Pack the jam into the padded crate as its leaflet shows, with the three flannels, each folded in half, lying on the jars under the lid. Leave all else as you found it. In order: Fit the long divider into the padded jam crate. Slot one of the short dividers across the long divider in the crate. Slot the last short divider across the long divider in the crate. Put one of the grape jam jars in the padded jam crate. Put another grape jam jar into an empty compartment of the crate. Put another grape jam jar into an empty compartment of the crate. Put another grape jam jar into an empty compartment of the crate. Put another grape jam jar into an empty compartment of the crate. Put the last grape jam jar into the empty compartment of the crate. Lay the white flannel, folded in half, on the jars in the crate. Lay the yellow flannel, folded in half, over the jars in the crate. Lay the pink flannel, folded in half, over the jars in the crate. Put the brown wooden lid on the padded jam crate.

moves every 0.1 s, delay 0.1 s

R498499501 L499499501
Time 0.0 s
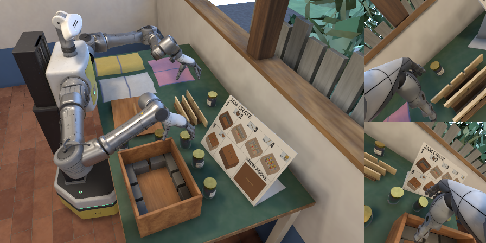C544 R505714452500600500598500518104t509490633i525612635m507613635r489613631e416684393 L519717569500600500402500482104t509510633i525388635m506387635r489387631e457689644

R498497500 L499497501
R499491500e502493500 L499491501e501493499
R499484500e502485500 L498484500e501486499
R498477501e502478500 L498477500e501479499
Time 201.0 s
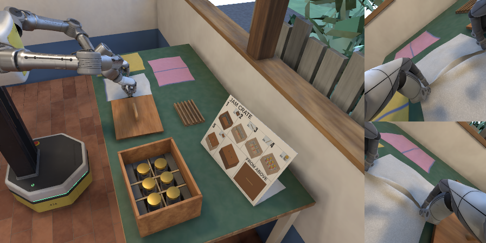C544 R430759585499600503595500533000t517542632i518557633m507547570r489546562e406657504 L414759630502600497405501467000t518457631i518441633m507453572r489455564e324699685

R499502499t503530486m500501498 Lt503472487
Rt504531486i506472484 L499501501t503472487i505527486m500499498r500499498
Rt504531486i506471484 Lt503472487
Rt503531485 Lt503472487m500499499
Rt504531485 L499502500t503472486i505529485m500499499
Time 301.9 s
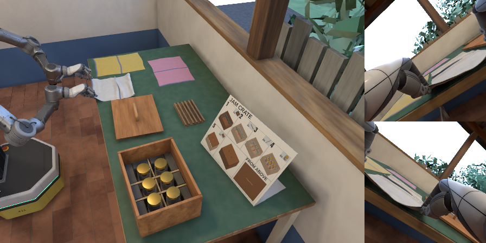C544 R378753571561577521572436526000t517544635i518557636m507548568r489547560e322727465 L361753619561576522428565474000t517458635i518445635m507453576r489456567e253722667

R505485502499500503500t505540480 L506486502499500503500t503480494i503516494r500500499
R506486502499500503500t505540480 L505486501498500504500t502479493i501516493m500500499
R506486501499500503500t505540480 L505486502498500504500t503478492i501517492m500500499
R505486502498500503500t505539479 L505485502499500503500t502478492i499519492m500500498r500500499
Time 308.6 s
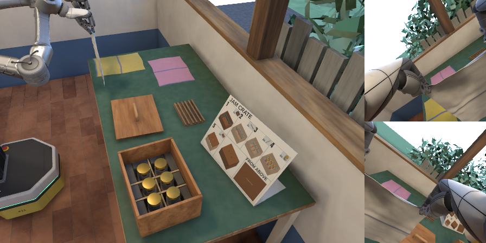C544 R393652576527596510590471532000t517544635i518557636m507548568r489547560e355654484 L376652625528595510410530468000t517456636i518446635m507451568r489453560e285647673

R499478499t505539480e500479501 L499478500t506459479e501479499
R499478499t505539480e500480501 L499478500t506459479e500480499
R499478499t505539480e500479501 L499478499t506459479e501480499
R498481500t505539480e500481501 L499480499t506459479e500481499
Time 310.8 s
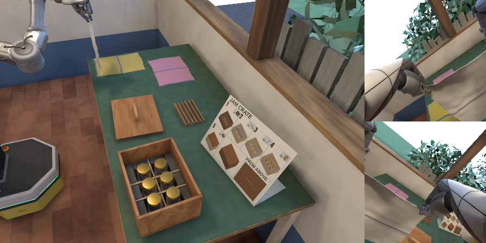C544 R393637576527596510590471532000t517544635i518557636m507548568r489547560e355638483 L376637625528595510410530468000t517456636i518446635m507451568r489453560e285632673

R500499497t505539480 Lt506459479 B502483501
Rt505539480 Lt506459479 B503477501
Rt505539480 Lt506459479 B503472501
Rt505539480 Lt506459479 B503467500
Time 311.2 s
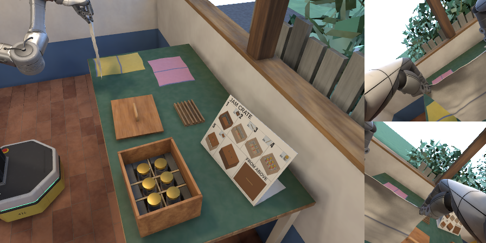C544 R396637570527596510590471533000t517544635i518557636m507548568r489547560e358638478 L378637619528595510410530467000t517456636i518446635m507451568r489453560e287632667

Rt505539480 L499499498t506459479 B504462501
Rt505539480 Lt506459479 B504457501
Rt505539480 Lt506459479 B505452501
Rt505539480 Lt506459479 B505448501
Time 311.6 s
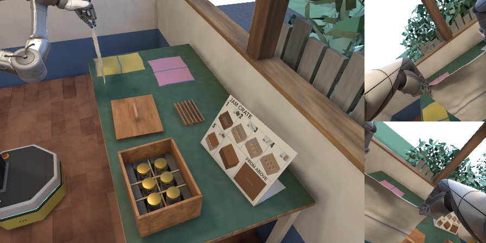C544 R403637556527596510590471533000t517544635i518557636m507548568r489547560e365638464 L385637605528595510410530467000t517456636i518446635m507451568r489453560e294632653

Rt505539480 Lt506459479 B506444502
Rt505539480 Lt506459479 B506440501
Rt505539480 Lt506459479 B506437501
Rt505539480 Lt506459479 B506434502
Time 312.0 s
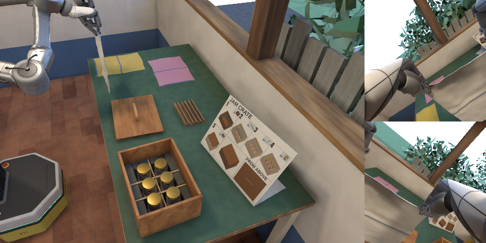C544 R413637536527596510590471533000t517544635i518557636m507548568r489547560e375638443 L395637585528595510410530467000t517456636i518446635m507451568r489453560e304632632

Rt505539480 Lt506459479 B507431502
Rt505539480 Lt506459479 B507429502
Rt505539480 Lt506459479 B507428502
Rt505539480 Lt506459479 B507426502
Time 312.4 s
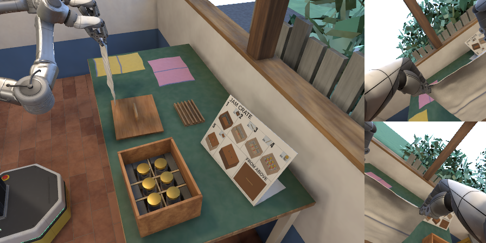C544 R426637511527596510590471533000t517544635i518557636m507548568r489547560e388638418 L407637559528595510411530467000t517456636i518446635m507451568r489453560e316632607

Rt505539480 Lt506459479 B508424501
Rt505539480 Lt506459479 B508424501
Rt505539480 Lt506459479 B508424502
Rt505539480 Lt506459479 B507424502
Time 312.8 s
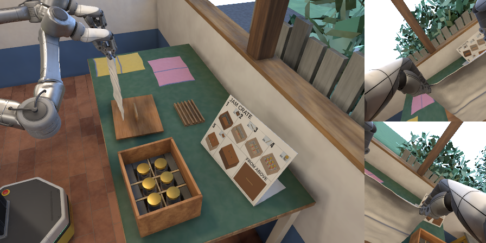C544 R440637483527596510590471534000t517544635i518557636m507548568r489547560e403638390 L421637531528595511411530466000t517456636i518446635m507451568r489453560e330632578

Rt505539480 Lt506459479 B508424502
Rt505539480 Lt506459479 B508426502
Rt505539480 Lt506459479 B507427502
Rt505539480 Lt506459479 B507429502
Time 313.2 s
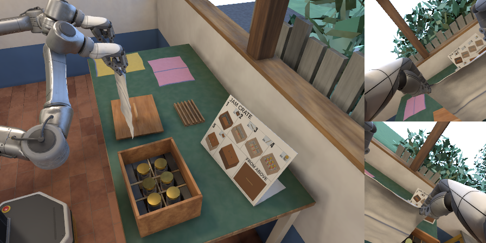C544 R455637455527596511589471534000t517544635i518557636m507548568r489547560e418638362 L435637504528595511411530466000t517456636i518446635m507451568r489453560e343632550

Rt505539480 Lt506459479 B507431502
Rt505539480 Lt506459479 B507434501
Rt505539480 Lt506459479 B506437501
Rt505539480 Lt506459479 B506440501
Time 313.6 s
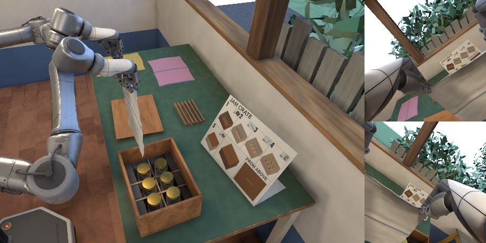C544 R468637430527596511589471535000t517544635i518557636m507548568r489547560e432638337 L449637478528595511411530465000t517456636i518446635m507451568r489453560e356632524

Rt505539480 Lt506459479 B505443502
Rt505539480 Lt506459479 B505448502
Rt505539480 Lt506459479 B505452501
Rt505539480 Lt506459479 B505457501
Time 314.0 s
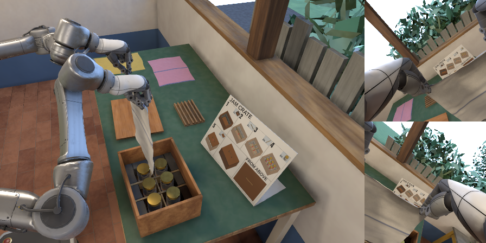C544 R479637409527596511589471535000t517544635i518557636m507548568r489547560e443638316 L459637457528595511411530465000t517456636i518446635m507451568r489453560e367632503

Rt505539480 Lt506459479 B504461501
Rt505539480 Lt506459479 B503466501
Rt505539480 Lt506459479 B503471501
Rt505539480 Lt506459479 B502477500
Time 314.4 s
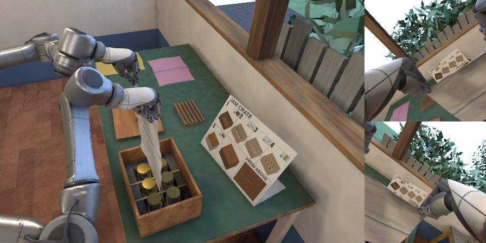C544 R487637394527596511589471536000t517544635i518557636m507548568r489547560e451638301 L467637443527595511411530464000t517456636i518446635m507451568r489453560e374632488

Rt505539480 Lt506459479 B501483500
Rt505539480 Lt506459479 B501488500
Rt505539480 Lt506459479 B501493500
Rt505539480 Lt506459479
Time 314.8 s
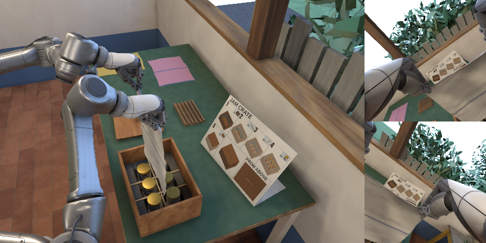C544 R490637387527596511589471536000t517544635i518557636m507548568r489547560e455638294 L471637435528595511411530464000t517456636i518446635m507451568r489453560e378632481

Rt505539480 Lt506459479
Rt505539480 Lt506459479
Rt505539480 Lt506459479
Rt505539480 Lt506459479
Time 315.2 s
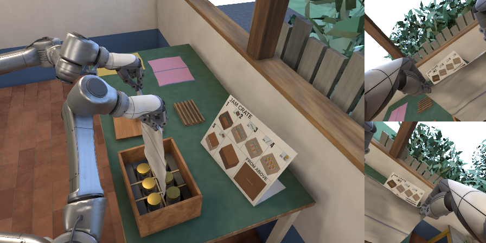C544 R491637387527596511589471536000t517544635i518557636m507548568r489547560e455638294 L471637435528595511411530464000t517456636i518446635m507451568r489453560e378632481

Rt505539480 Lt506459479
Rt505539480 Lt506459479
Rt505539480 Lt506459479
Rt505539480 Lt506459479
Rt505539480 Lt506459479
R498500499t505539480 L498499499t506459479
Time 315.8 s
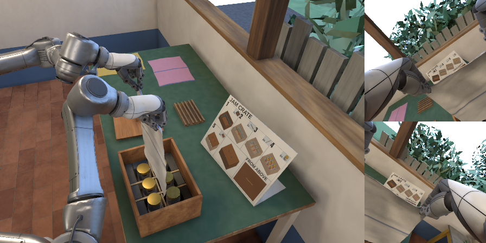C544 R491637387527596511589471536000t517544635i518557636m507548568r489547560e455638294 L471637435528595511411530464000t517456636i518446635m507451568r489453560e378632481

R494502496t505539480 L494502496t506459479
R489506494t505539480 L489505494t506459479
R486507493t505539480 L486507493t506459479
R486507493t505539480 L486506493t506459479
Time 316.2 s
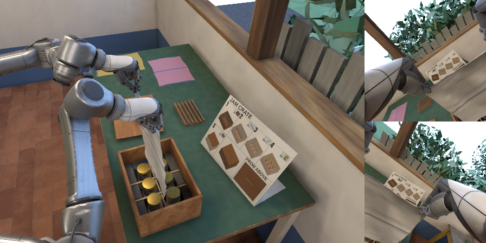C544 R488639386527596511589471536000t517544635i518557636m507548568r489547560e455640293 L468639434528595511411530464000t517456636i518446635m507451568r489453560e378633481

R486507493t505539480 L486506492t506459479
R487508493t505539480 L486507492t506459479
R487508493t505539480 L487507492t506459479
R487507493t505539480 L487507492t506459479
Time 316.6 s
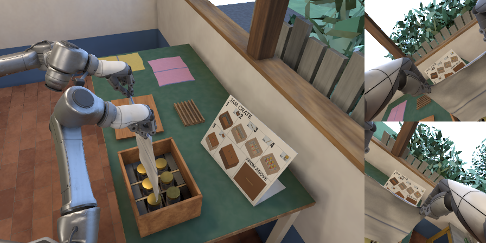C544 R483643383527596511589471536000t517544635i518557636m507548568r489547560e454643290 L463642431528595511412530464000t517456636i518446635m507451568r489453560e376636482

R487508492500500500500t505539480 L486507493t506459479
R487508493t505539480 L487508493t506459479
R488510494t505539480 L489510494t506459479
R491512496t505539480 L493513496t506459479
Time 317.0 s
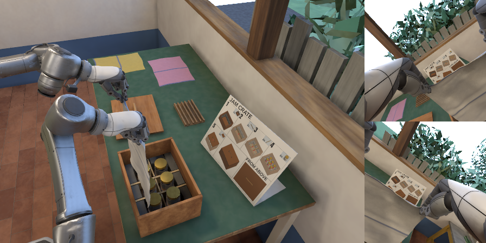C544 R477646380527596511589470535000t517544635i518557636m507548568r489547560e452647288 L458645428528595511412530464000t517456636i518446635m507451568r489453560e375639482

R495514498t505539480 L496515498t506459479e496507501
R498516499t505539480 L498515499t506459479
R499516499t505539480 L499515500t506459479
R499515499t505539480e497507495 L499515500t506459479
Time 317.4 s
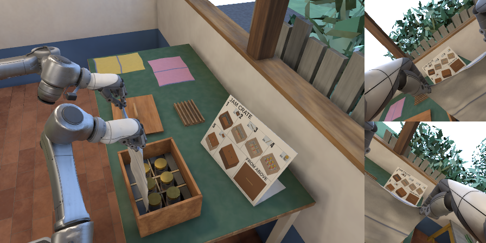C544 R476653380527596511589471536000t517544635i518557636m507548568r489547560e451651286 L456652428528595511411530464000t517456636i518446635m507451568r489453560e373642482

R501515500t505539480e497506495 L501515501t506459479
R503514501t505539480 L504514501500500501500t506459479
R506513503t505539480 L506513503t506459479
R508512504499500501500t505539480 L509511504499500501500t506459479
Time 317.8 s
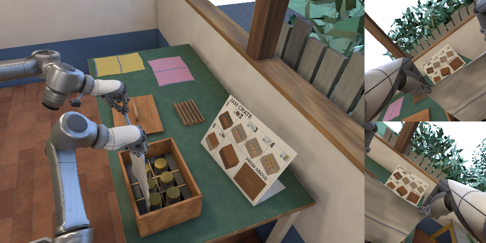C544 R477659380527596511589471536000t517544635i518557636m507548568r489547560e449654284 L458658428527596511411529464000t517456636i518446635m507451568r489453560e372646482

R510511504t505539480 L510510504t506459479
R510509504t505539480 L510510504499500501500t506459479
R510509504500500501500t505539480 L510509504t506459479
R510509504t505539480 L510509504t506459479
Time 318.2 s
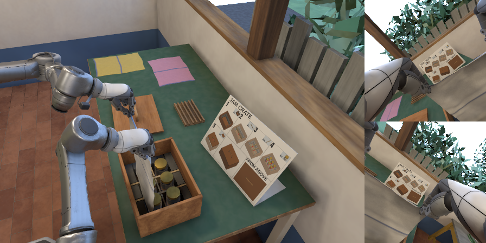C544 R482664382526596510589472536000t517544635i518557636m507548568r489547560e449656285 L463663430525596510411527464000t517456636i518446635m507451568r489453560e372648481

R510510504500500501500t505539480 L509510504500500501500t506459479
R510510505t505539480 L509510505t506459479
R510510505500500501500t505539480 L510510505499500501500t506459479
R510510504t505539480 L510510505t506459479
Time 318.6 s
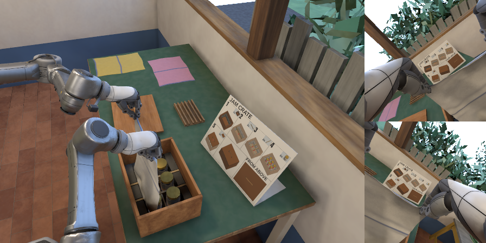C544 R487669384524597510590474536000t517544635i518557636m507548568r489547560e448657286 L467668432524597510410526464000t517456636i518446635m507451568r489453560e373649480

R510509504500500501500t505539480 L510509504t506459479
R510509504t505539480 L510509504500500501500t506459479e504500497
R510509504499500501500t505539480 L510509504t506459479e504498498
R510510504t505539480 L510509504499500501500t506459479e504501497
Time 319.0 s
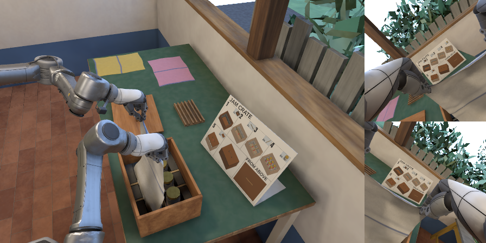C544 R491674386522597509590476536000t517544635i518557636m507548568r489547560e448658287 L472672434522597509410524464000t517456636i518446635m507451568r489453560e373651479

R510509504500500501500t505539480e501499504 L510510504t506459479
R510509504t505539480 L510509505t506459479
R510509504500500501500t505539480 L510509505500500501500t506459479
R510510505t505539480 L510510504t506459479
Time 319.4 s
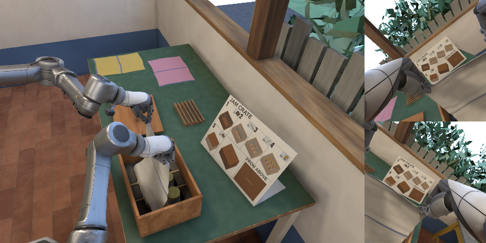C544 R496678388521598508591478536000t517544635i518557636m507548568r489547560e448658289 L477677436521597508410522464000t517456636i518446635m507451568r489453560e375651478

R510510505500500501500t505539480 L510510504499500501500t506459479
R510510504t505539480 L510509504t506459479
R510509504499499501500t505539480 L510509505t506459479
R510509504t505539480 L510509504500500501500t506459479
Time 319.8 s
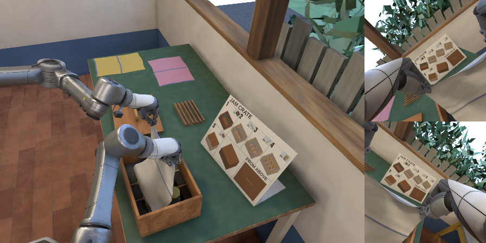C544 R501683390519598508591480536000t517544635i518557636m507548568r489547560e448659291 L482681438519598507409520464000t517456636i518446635m507451568r489453560e376652476

R510509504500500500500t505539480 L509510504t506459479
R510510504500501501500t505539480 L510509504t506459479
R510510504t505539480 L510509505499500501500t506459479
R510509504t505539480 L510509505t506459479
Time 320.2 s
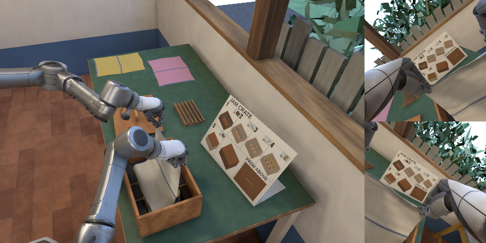C544 R506687392517598507591482536000t517544635i518557636m507548568r489547560e448660294 L486686440517598507409519464000t517456636i518446635m507451568r489453560e378654474

R510509504500500500500t505539480 L510510504t506459479
R511509504500500501500t505539480 L510510504500500500500t506459479
R510510504t505539480 L510509504500499501500t506459479
R510510504499500501500t505539480 L510509504t506459479
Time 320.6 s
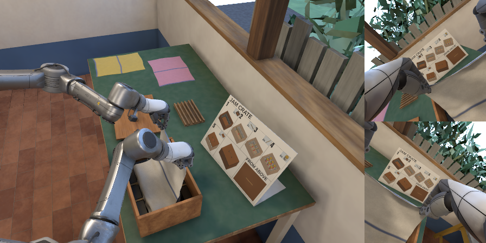C544 R511692394515599507592483537000t517544635i518557636m507548568r489547560e448660297 L491691442516599506409517463000t517456636i518446635m507451568r489453560e380655471

R510509504t505539480 L509509504500500501500t506459479
R509508504500500501500t505540480 L508508504t506459479e507498494
R506506503t505540480e501497508 L506505503t506459479
R504503502t505540479 L504503502499500500500t506459479
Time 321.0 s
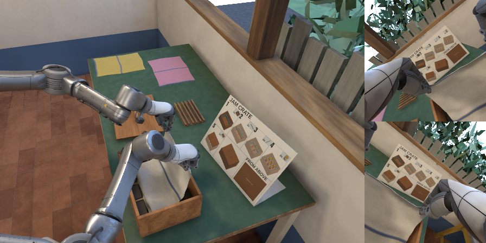C544 R515696395514599506592485537000t517543635i518557636m507548568r489547560e448661301 L496695444514599506408515463000t517456636i518446635m507451568r489453560e383654468

Rt505540479 Lt506459479
Rt505539479 Lt506459479
Rt505539479 Lt506459479
Rt505539479 Lt506459479
Rt505540479 Lt506459479
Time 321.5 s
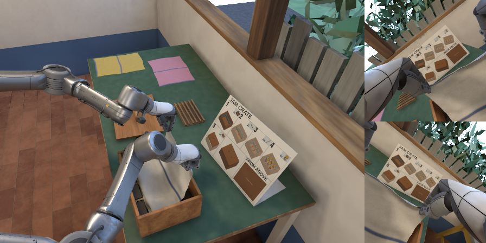C544 R516697396514599506592485537000t517543635i518557636m507548568r489547560e448660302 L497696444514599505408515463000t517456636i518446635m507451568r489453560e383654468

Rt505540480 Lt506459479
Rt505540480 Lt506459479
Rt505540480 L499499500t506459479
R503500501t505540479 L503500502t506459479
R507500504t505539479 L507500504t506459479
R510500506t505539479 L510500506t506459479
R510500507t505539479 L511500507t506459479
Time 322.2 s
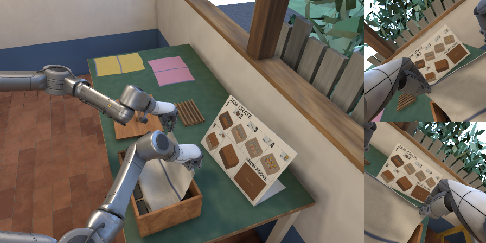C544 R518697397514599506592485537000t517544635i518557636m507548568r489547560e448659304 L499696445514599505408515463000t517456636i518446635m507451568r489453560e384654467

R510500507t505539479 L510499506t506459479
R510500506t505540480 L509500506t506459479
R510499506t505540480 L510500506t506459479
R510499506t505540480 L510500506t506459479
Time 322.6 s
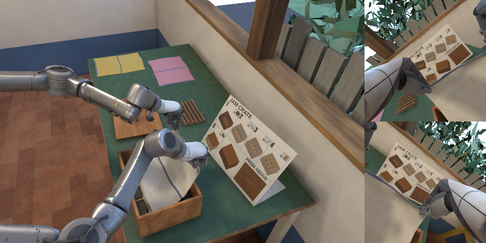C544 R523698400513599506592485537000t517543635i518557636m507548568r489547560e449658309 L504697448514599505408515463000t517456636i518446635m507451568r489453560e387653464

R508500505t505540479 L508499505t506459479
R505500503t505539479 L505499503t506459479
R502499501t505539479 L502499502t506459479
Rt505539479 Lt506459479
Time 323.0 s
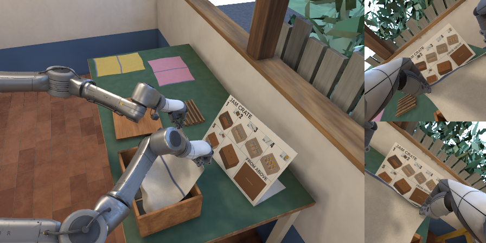C544 R527698402514599506592485537000t517544635i518557636m507548568r489547560e449656313 L508697450514599505408515463000t517456636i518446635m507451568r489453560e390652461

Rt505539480 Lt506459479
Rt505540480 Lt506459479
Rt505540480 Lt506459479
Rt505539480 Lt506459479
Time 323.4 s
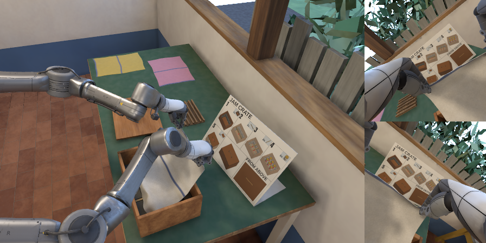C544 R527698402514599506592485537000t517544635i518557636m507548568r489547560e449656313 L508697450514599505408515463000t517456636i518446635m507451568r489453560e390652461

Rt505539479 Lt506459479
Rt505539479 Lt506459479
R499498500t505539479 L499498499t506459479
R501495501t505539480 L502495501t506459479
R503492501t505540480 L504492502t506459479
R504491502t505540480 L506491502t506459479
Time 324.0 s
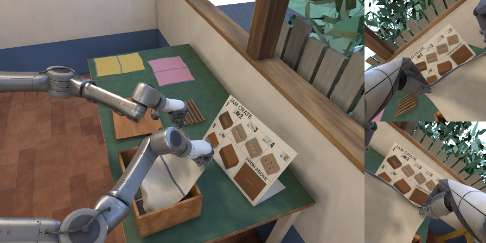C544 R528698402514599506592485537000t517543635i518557636m507548568r489547560e449656314 L508696450514599505408515463000t517456636i518446635m507451568r489453560e390651461

R504491502t505539480 L506491502t506459479
R504491501t505539479 L506490502t506459479
R504490502t505539479 L505491502t506459479
R503491502t505540479 L505491503t506459479
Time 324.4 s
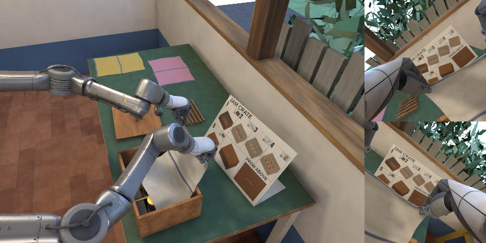C544 R530695403514599506592485537000t517544635i518557636m507548568r489547560e449653316 L511693451514599505408515463000t517456636i518446635m507451568r489453560e393649459

R503492501t505539480 L504491502t506459479
Rt505539480 L502494501t506459479
R499497500t505539480 Lt506459479
Rt505539479 Lt506459479
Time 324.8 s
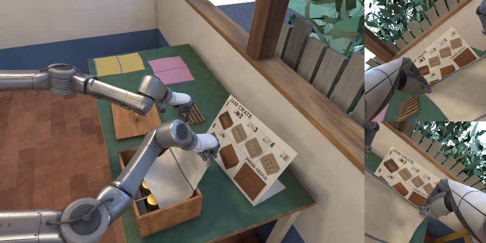C544 R532692404514599506592485537000t517544635i518557636m507548568r489547560e450651318 L514690452514599505408515463000t517456636i518446635m507451568r489453560e395646457

Rt505539479 Lt506459479
Rt505539480 Lt506459479
Rt505540480 Lt506459479
Rt505540480 Lt506459479
Rt505539480 Lt506459479
Rt505539479 Lt506459479
Rt505539479 Lt506459479
Rt505539479 Lt506459479
Rt505539480 Lt506459479
R495496498t505539480 L496497498t506459479
R491492496t505539480 L491493496t506459479
